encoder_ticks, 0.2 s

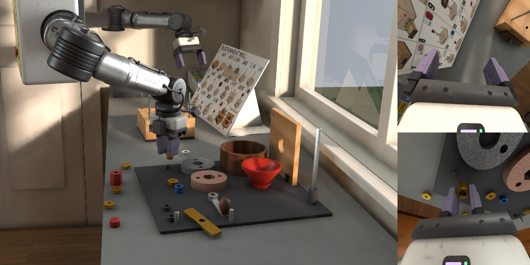R joints 69 99 -96 132 74 -69 4, 271 -457 77, 0 0 -100, 54 -84 0, 24. L joints 84 47 -85 100 98 -65 -24, 561 164 200, 12 -46 -88, -96 -26 0, 94. Torso joints 352. Base. Camera -142 -1784 563, 34 89 -30, 94 -35 2
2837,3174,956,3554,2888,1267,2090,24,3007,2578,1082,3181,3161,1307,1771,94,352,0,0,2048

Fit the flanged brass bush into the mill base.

2858,3107,1002,3582,2911,1196,2181,0,3007,2578,1082,3181,3162,1306,1771,94,352,0,0,2048
